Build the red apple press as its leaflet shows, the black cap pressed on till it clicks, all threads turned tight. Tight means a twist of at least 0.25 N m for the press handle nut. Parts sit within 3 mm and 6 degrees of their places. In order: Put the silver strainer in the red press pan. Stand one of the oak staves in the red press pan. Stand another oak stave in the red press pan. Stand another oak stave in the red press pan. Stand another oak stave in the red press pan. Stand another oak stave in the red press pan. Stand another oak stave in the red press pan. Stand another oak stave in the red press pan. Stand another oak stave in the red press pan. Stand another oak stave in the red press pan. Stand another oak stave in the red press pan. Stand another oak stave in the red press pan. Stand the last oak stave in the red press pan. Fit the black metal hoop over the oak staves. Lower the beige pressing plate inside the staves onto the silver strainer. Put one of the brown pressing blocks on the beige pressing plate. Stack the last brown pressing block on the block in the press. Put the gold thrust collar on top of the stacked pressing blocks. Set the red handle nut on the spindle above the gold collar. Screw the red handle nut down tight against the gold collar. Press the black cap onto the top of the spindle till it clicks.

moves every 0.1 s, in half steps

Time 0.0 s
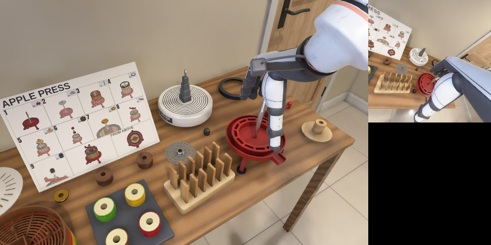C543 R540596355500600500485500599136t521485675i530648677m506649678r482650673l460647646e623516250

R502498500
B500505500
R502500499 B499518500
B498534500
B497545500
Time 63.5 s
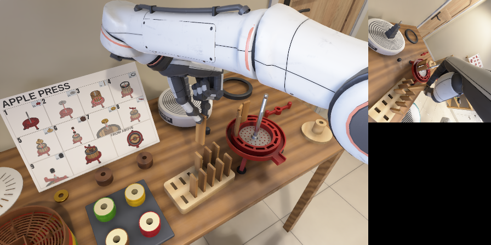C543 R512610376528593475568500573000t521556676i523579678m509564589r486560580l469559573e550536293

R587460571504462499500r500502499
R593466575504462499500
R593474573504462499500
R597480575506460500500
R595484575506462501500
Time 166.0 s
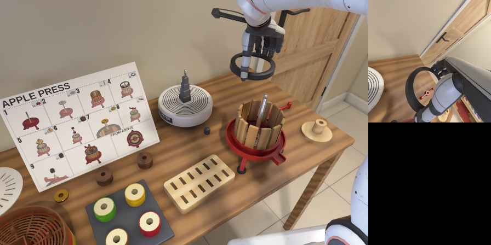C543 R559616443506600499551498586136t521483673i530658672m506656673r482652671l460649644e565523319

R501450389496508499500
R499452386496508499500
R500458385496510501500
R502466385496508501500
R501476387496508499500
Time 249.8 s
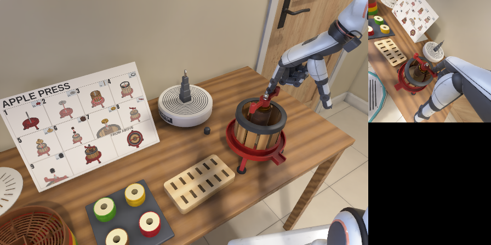C543 R581616397516598488422520560101t521484675i521650676m509562605r486557594l470556585e575516294

R511500480
R527500449i501500500
R521502425499500498500i501503499
R494502416i501505499
R458500430i500506498
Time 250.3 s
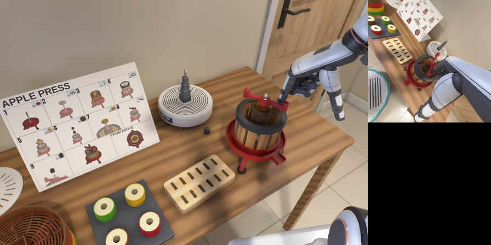C543 R584617383517598488423521560098t521484675i521645677m509562605r486557594l470556585e571516281

R431500454i501505498
R418502490i501503499
R423500528
R444500560i500501500
R474500578i500502499
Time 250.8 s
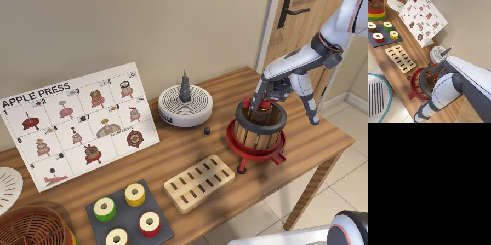C543 R565617384518597487423523560100t521484675i522649676m509562605r486557594l470556585e572516279

R513500581i500501500
R549498570
R572498541i499503499
R585500505
R576500467i498499500
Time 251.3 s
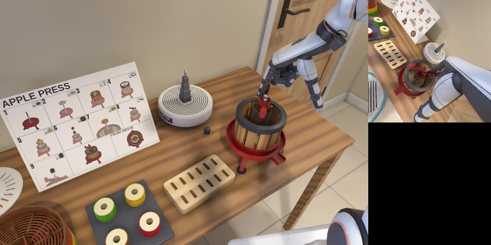C543 R578617397517598486422522559101t521484675i522652675m509562605r486557594l470556585e574516294

R555500435
R522500421i499498500
R483500418
R450502434
R425502461
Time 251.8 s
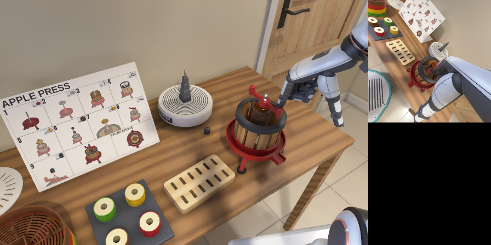C543 R580617379517598488423521560097t521484675i520642678m509562605r486557594l470556585e570516277

R418500498i501508498
R423500535i502510497
R451500564i502510497
R484500582i501509497
R519500581i500503499
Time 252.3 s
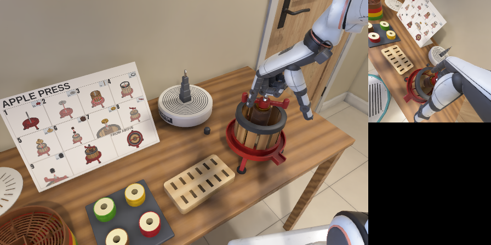C543 R565617389518597486423523559101t521484675i523651675m509562605r486557594l470556585e572516285

R554500563i499500500
R571498538
R566498510i498498501
R547498495i499497501
R522498495i499497501
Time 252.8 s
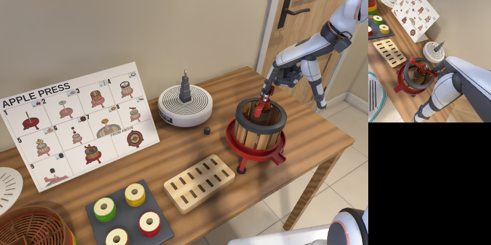C543 R579618398516598487422521559101t521484675i522650675m509562605r486557594l470556585e575516295

R505500497
hold
Ri500498501
hold
Ri500498501
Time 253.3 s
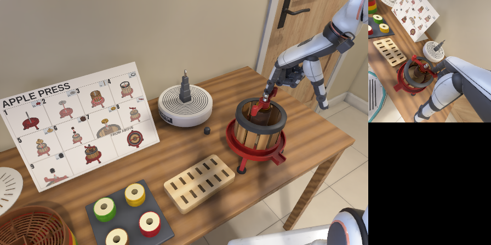C543 R580618398517598487423521560100t521484675i521649676m509562605r486557594l470556585e575516295

hold
Ri500498501
R502500499
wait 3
Ri500501500
hold
hold
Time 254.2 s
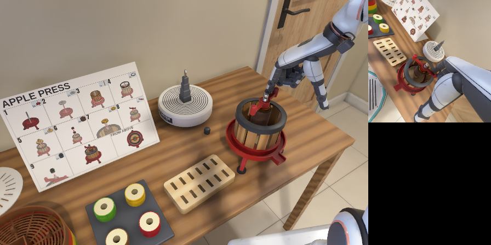C543 R580618398517598487423521560099t521484675i521648676m509562605r486557594l470556585e575516295

hold
R505500495
R510500492
R510498492
R510498492i500502499
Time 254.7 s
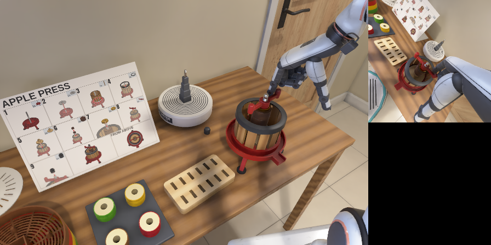C543 R581618397517598487423521560099t521484675i521648676m509562605r486557594l470556585e575516294

R511500490
R509500490i501501500
R509500490
R509500490
R507500487
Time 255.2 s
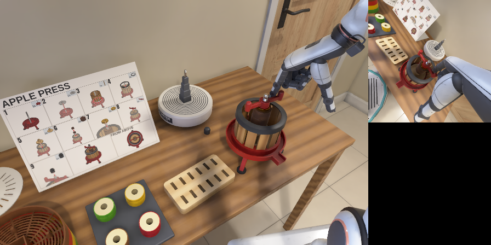C543 R584618395517598487423521560101t521484675i522651675m509562605r486557594l470556585e575516293

R507500487
R507500487
R507500487i501496501
R508498485500498500500i501495502
R508500485i501493502
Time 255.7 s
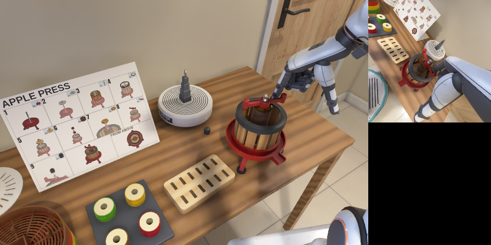C543 R585618392517598488423521560101t521484675i521650676m509562605r486557594l470556585e574516291

R506500483i501494502
R504500484
R504500484i502492503
R500498498500500500500i503490504
R500498500500498500500i504488505
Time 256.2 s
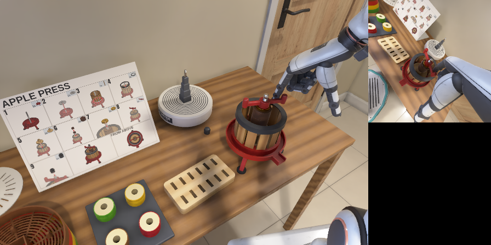C543 R585618391517598487424521561101t521484675i520652675m509562605r486557594l470556585e574516289

Ri504488505
Ri504488504
Ri504487504
Ri504487504
Ri503487504
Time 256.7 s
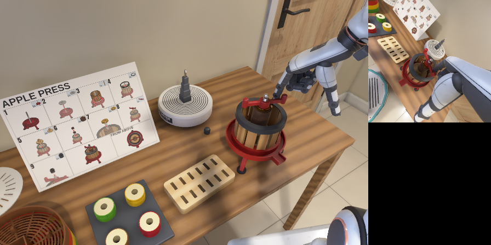C543 R585618392517598488424521561101t521484675i521650675m509562605r486557594l470556585e574516289

R502498499
R502492507
R502476507i503487504
R501456502
R500438498i502493502
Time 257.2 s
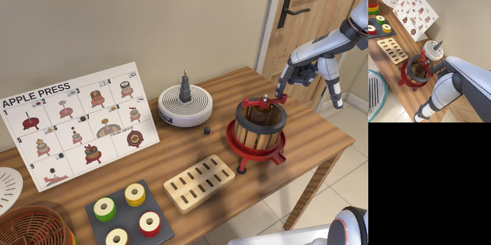C543 R586611393517598488423521560096t521484675i524642678m509562605r486557594l470556585e574516290

R501428496i501495501
R500446498i499498500
R500478500i497507498
R500496500i497510497
Ri498509498
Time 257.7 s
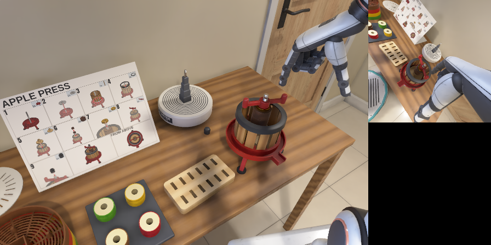C543 R586602393517598488423521560098t521484675i522645677m509562605r486557594l470556585e573516287

hold
hold
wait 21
Ri501500500m500500501
Ri504500500m499501514
Ri508501500m498518547
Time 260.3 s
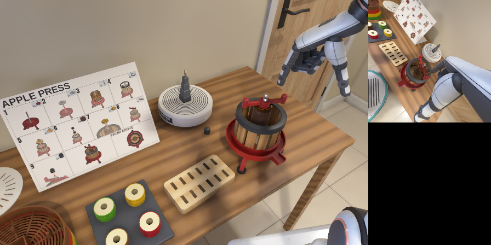C543 R586602393517598488423521560099t521484675i524648676m508562615r486557594l470556585e573516288

Ri509501500m499561566
Ri508499501m501580553
Rm502564522
hold
Ri500501500m501511499
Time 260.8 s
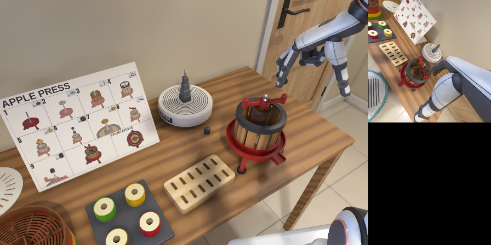C543 R586602393517598488423521560136t521484675i534647677m509645678r486557594l470556585e573516288

hold
R491496496500504500500t500505502i500491501m500494500
R473492491500514502500t500511501i500488501m500488500
R451494490501526502500t500512501i500488500m500488500
R428504490503536503500t500512501i500490500m500488500
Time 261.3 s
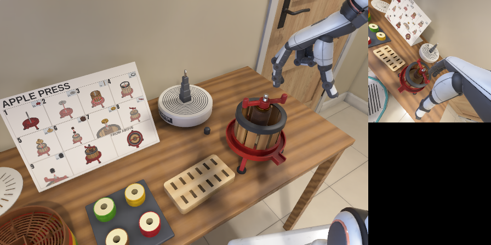C543 R578602391514598485432520570119t521494677i533635678m509636678r486557594l470556585e572516283

R415514493505540503500i500488500m500488500
R414522499507542504500i500488500m500488500
R422526507507540504500t500502498i500489500m500488500
R429528513507536504500t500507499i500488500m500488500
R432528516507534504500t500509499i500488500m500488500
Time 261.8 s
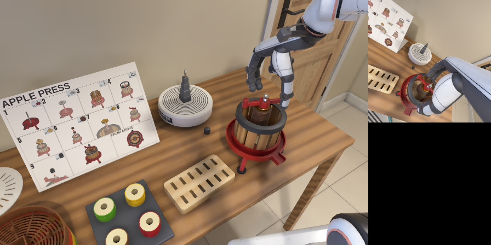C543 R555608393506599486462515591088t521506677i533615678m509616678r486557594l470556585e572516273

R440528518506532501500t500510500i500488500m500488500
R443530521506532501500t500511500i500488500m500488500
R446532526508532502500t500512500i500488500m500488500
R453532525506530501500t500511500i500495500m500490500
R454534528506530501500t500511500i500494500m500495500
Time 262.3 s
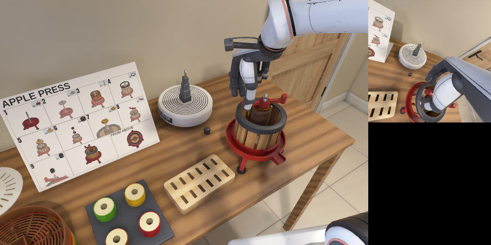C543 R540617399501599489491511599054t521523677i533599678m509598678r486557594l470556585e574516279

R457536533506530501500t500511500m500497500
R459538533506530500500t500512500
R460542537506532500500t500502499i500497499m500497499
R459548541508536500500t501509498i500494499m500494498r500500497l500500497
R459560548509540498500t500504500i500501500m500501500r499500500l500499500
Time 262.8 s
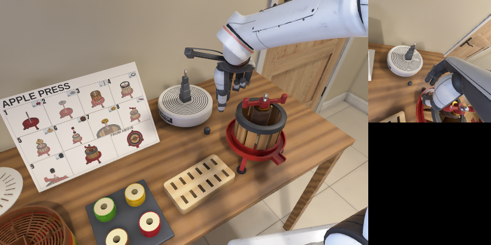C543 R528629410499600494523506597035t522536676i533592677m509592677r486557592l470556583e568516295

R461570550507544498500t500507500i500498500m500499500r500500499l500500499
R466584547507550498500t499498501i500503500m500503501r500500502l501500501
R476596539509552496500t500499500i500502500r500500501
R488594524509538496500
R496586509504520499500
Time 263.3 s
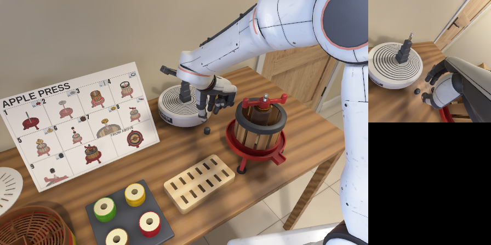C543 R521654421500600499559501581037t522537676i533595678m509595678r486557594l470556584e551526320

R502566500
R505542497
R505522497
R502512499
R502506499
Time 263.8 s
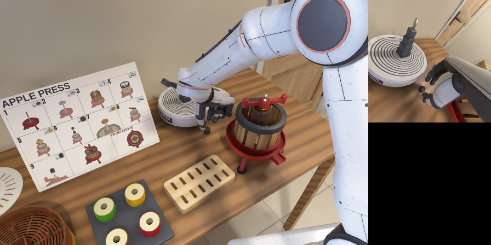C543 R521663420500600500560501580037t522537676i533596678m509595678r486557594l470556584e547530325

R502502499
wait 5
R502496499
hold
hold
hold
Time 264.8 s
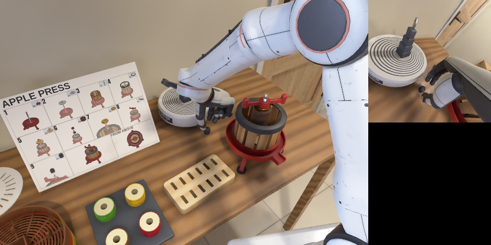C543 R521663421500600500560501580037t522537676i533596678m509595678r486557594l470556584e547530326

R501512502
R502528507502500499500
R503532505
R502528500500500500500
R500524498
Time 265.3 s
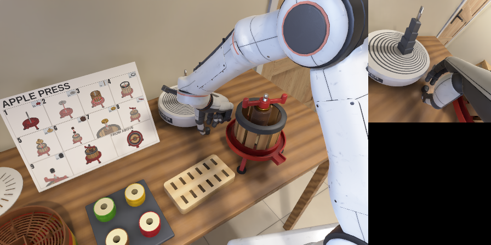C543 R521670422500600500560500580037t522537676i533596678m509595678r486557594l470556584e545533329

R502522499
R502512499
hold
hold
Rt500502500i500498500m500498500
Rt500504500i500496500m500495500
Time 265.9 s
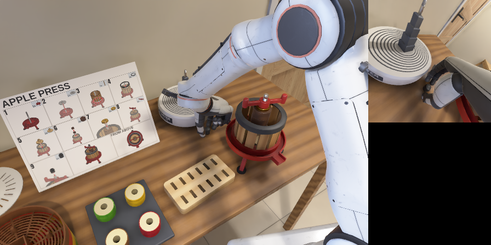C543 R521673422500600500560500580035t522538676i533595678m509594678r486557594l470556584e544534331

hold
Rt500503500i500496500m500495500
Rt500503500i500496500m500495500
Ri500496500m500495500
Rt499503500i500496500m500495500
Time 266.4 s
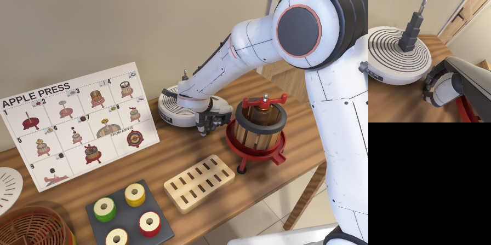C543 R521673422500600500560500580023t522543676i533588678m509586678r486557594l470556584e544534331

Rt499503500i500496500m500495500
Rt500503500i500496500m500495500
Rt500499500i500496500m500501500
Ri500495500m500501500
Rt500507498i500498499m500496498r500500499l500500499
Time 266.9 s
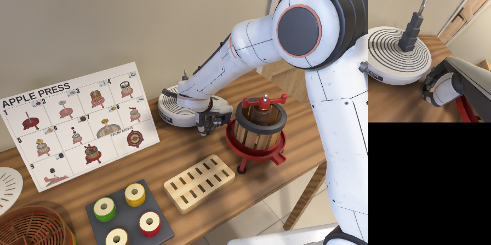C543 R521673422500600500560500580020t521542677i534583678m509584678r486557594l470556584e544534331

Rt501514497i499497499m500493498r500500496l500500496
Rt501510498i499499499m500495499l501500496
R500496498t501510498i499497499m499495498r500500496l501501496
R502486499t501511497i499495498m499494497r500500496l501501496
R502470499m500493497r500501496
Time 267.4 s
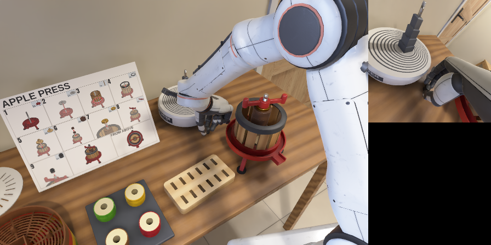C543 R521671422500600500560500580017t522545676i533584678m509582678r486557587l470557578e544534330

R502444499r500501496l500501497
R500422498r500501496l500501497
R500404498t500512496r500501496l500501497
R502390499t501514496i499494498m499493497r500501496l500501497
R504384499t501516496i499493498m499492497
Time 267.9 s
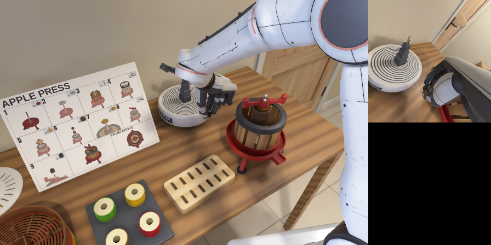C543 R521647422500600501560499580016t522545676i533584678m509582678r486558581l469558574e550526320

R507384496t501516496r499502498l500501498
R522394485m499491496
R544400474r499502499
R563410464
R573418454
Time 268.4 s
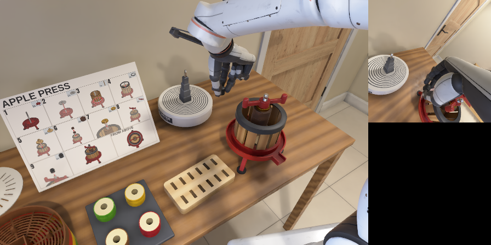C543 R531619416500600501560499580016t522546676i534584678m508582678r485560580l469559572e562518304

R582424450500502500500
R585434449
R585444447
R582456450
R572474458
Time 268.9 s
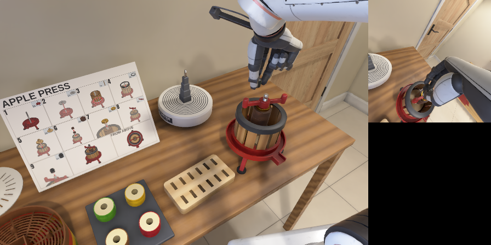C543 R554604402499600502561499580016t522546676i534584678m508582678r485560580l469559572e575516280

R555492468
R531504481
R512512493
R502514500t499513497i499494498m500493497r500501499
R500510502t499510497i499495498m500494497
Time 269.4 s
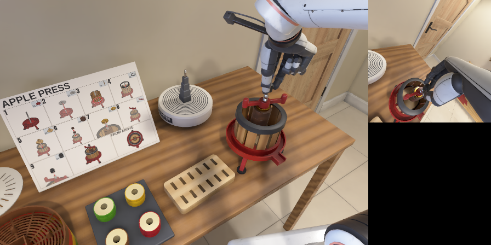C543 R559606399500600501561500579016t521546676i534584678m508582678r486561579l469559572e576516274

R500504500498500500500
hold
Rt500511497m500494498
hold
hold
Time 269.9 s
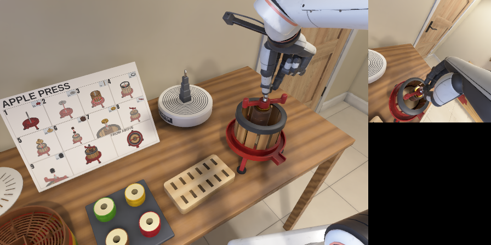C543 R559606399500600500561500579016t521545676i533584677m509582678r486561579l469559572e576516274

hold
hold
R500502500
hold
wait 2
R502506500
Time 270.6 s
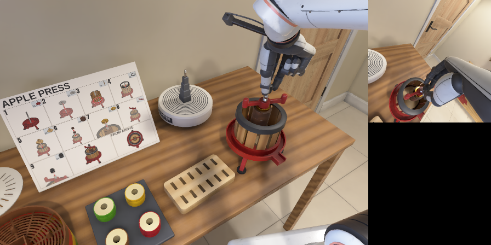C543 R559606399500600500561500579016t521545676i533584677m509582678r486561579l469559572e576516275

R503514503
R501516502
R502512500
R500512498
R500512498
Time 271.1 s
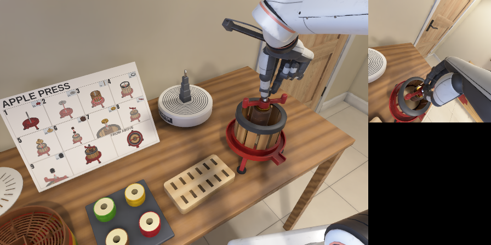C543 R559610399500600500561500579016t521545676i533584677m509582678r486561579l469559572e575516276

R500508498
hold
hold
R502504500t502519495i499492498m500490496r500500501l501500501
R502508500t503528491i498488496m499486494
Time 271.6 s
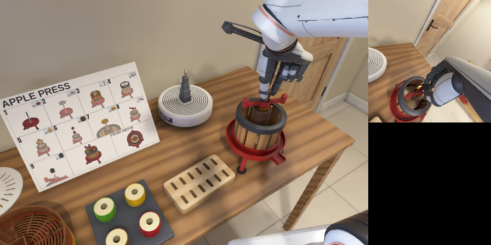C543 R559611399500600500561500579016t521545676i534583677m509582678r486561579l469559572e575516276

R502514500t503531489i498487495m499486493
R502518500t504534487i497486494m499484492r500501499
R502522499t504538485i497484494m499483492
R502524499t505540484i497484494m499482492l500500499
R502524500
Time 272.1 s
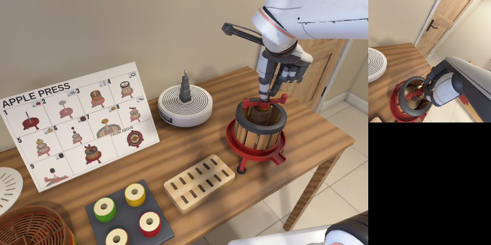C543 R559612399500600501561500580013t521547676i534582677m508580677r486561580l469559573e575516276

R502526499
Rm500483491
hold
hold
R502524500
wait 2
R500512500t502520494i498492497m500491496
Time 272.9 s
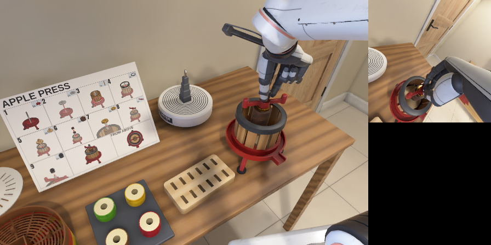C543 R559612399500600501561500579013t522547676i534582677m508580677r486561579l469559572e575516276

R500502500t500501500i500499500m500499500
R502502500t500499500i500501500m500501500
R502502500500500500500t500499500i500501500
Rt500499499i500502499m500502499
Rt500498500i500502500m500502500
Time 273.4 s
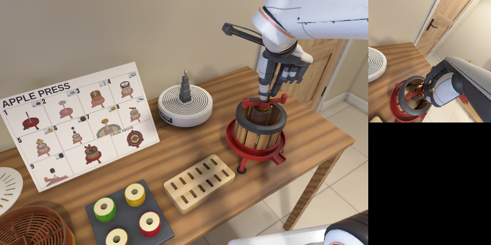C543 R559612399500600500561500579019t521544676i535585677m508583677r486561579l469559572e575516276

Rt500495500i500506500m500510500r500497504l501498504
Ri499506501m501510501r500496505
R500496498m501507501r500497510l501497508
R500478498t500494501i499508501m501507501l500499505
R499454498t500489500i500512500m500511500r500499505l500499504
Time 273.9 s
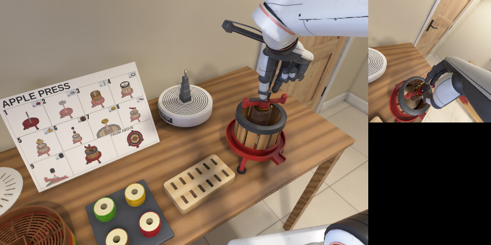C543 R559609399500600500561500579037t521537676i533595678m509595678r486557590l469556580e576516275

R494430490t500487500i500514500m500514500r500500503l501500502
R488418481t500491500r500500503l501500502
R477418468i500505500r500500503l501500502
R469426459m500501500l500500503
R472442464
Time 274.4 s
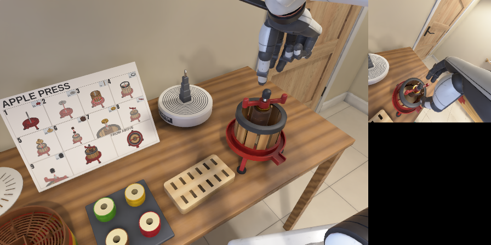C543 R554588392500600501561499579060t521525677i534607678m509607678r486557593l470556584e580518268

R482462473
R491480485
hold
hold
hold
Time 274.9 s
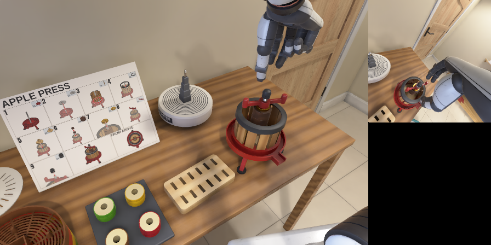C543 R552585389500600500561500579061t521525677i534607678m509607678r486557594l469556584e582518266

hold
hold
hold
hold
hold
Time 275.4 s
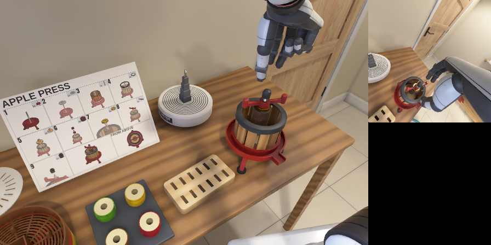C543 R552585389500600500561500579061t521525677i534607678m509607678r486557594l469556584e581518266

hold
hold
hold
hold
hold
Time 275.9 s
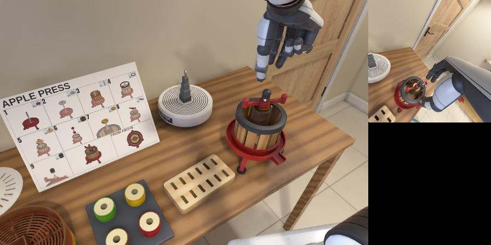C543 R552585389500600500561500579061t521525677i534607678m509607678r486557594l469556584e581518266

done
